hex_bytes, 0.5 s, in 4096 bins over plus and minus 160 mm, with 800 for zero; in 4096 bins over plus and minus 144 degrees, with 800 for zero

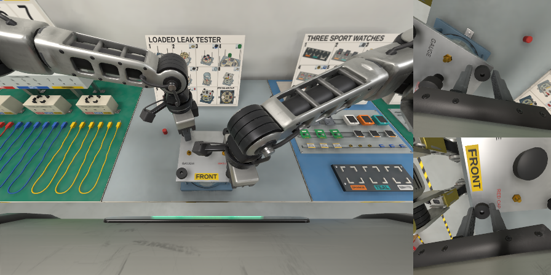R 70 380 120, 0 100 0, -12 0 99, 29. L -70 380 260, 0 100 0, -34 0 94, 41. Base. Head 0 58. Camera 527, 0 85 53, 100 0 0

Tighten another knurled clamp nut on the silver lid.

7FD8038048017FEB8DD688098018017FD7FC471A1A800800800800800
